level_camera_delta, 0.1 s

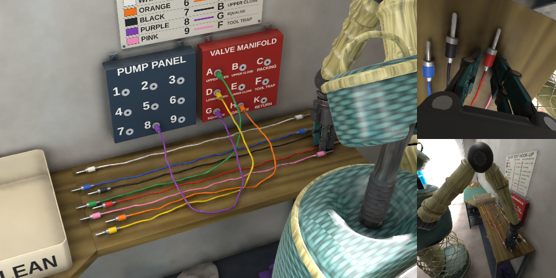R 393 1180 1404, 5 99 -10, 37 -11 -92, 28. Base. Camera 2007, 1 64 77, 100 -1 0

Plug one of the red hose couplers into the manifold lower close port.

R500506499500500500500 B500500500
